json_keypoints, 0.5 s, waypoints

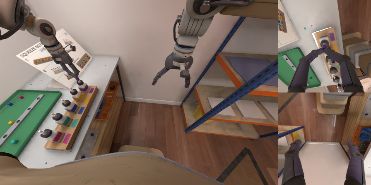R 397 -101 1070, 0 0 -100, 0 100 0, 126, tips 0 -74 146, 0 74 147. L 455 416 1019, 1 0 -100, -23 -97 -1, 0, tips 0 6 145, 0 -9 147. Base. Camera 94 7 1378, 61 7 -79, 11 -99 0
{"right": {"points": [397.0, -101.1, 1189.8, 396.8, -174.3, 1069.9, 396.8, -28.2, 1069.8], "thumb": [0.0, -74.4, 146.1], "index": [0.0, 73.7, 146.7]}, "left": {"points": [453.6, 415.6, 1139.2, 452.3, 406.3, 1019.1, 456.9, 425.8, 1019.2], "thumb": [0.0, 6.1, 145.5], "index": [0.0, -8.9, 146.7]}, "base": [0.0, 0.0, 0.000]}

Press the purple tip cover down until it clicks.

{"right": {"points": [398.7, -99.6, 1189.3, 398.6, -172.8, 1069.4, 398.6, -26.7, 1069.2], "index": [0.0, 73.6, 146.8]}, "left": {"points": [450.3, 420.0, 1151.7, 449.4, 410.7, 1031.7, 453.2, 430.3, 1031.8], "thumb": [0.0, 10.5, 144.8], "index": [0.0, -9.1, 145.1]}}
